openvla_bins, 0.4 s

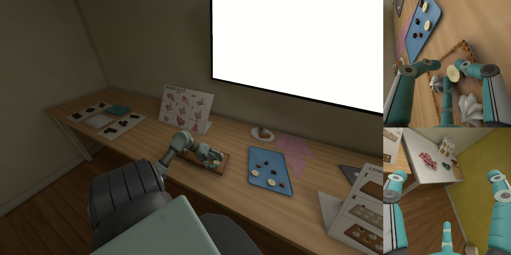R 457 242 -251, 95 17 25, 21 23 -95, 142, tips 0 -82 147, 71 41 147, -71 41 147. L 140 184 696, 79 54 28, -42 81 -40, 31, tips 0 24 146, 19 -11 145, -22 -11 147. Base. Head 56 37. Camera 620, 0 -79 -61

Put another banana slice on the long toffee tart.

128 128 128 128 128 128 255 128 128 128 128 128 128 128 128 128 128 128 128 128 128 128 29 128 128 128 128 128 128 129 128 127 128 128 128 128 128
